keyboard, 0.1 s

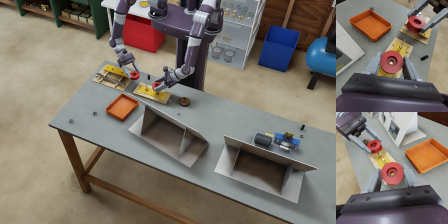R -192 1335 1445, 50 58 -64, -79 0 -62, 58. L -52 1358 1371, -78 62 3, 4 0 100, 59. Base. Camera 1452, 1 76 65, 100 -1 0

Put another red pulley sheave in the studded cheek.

R> x10 L> f1 l1 x10
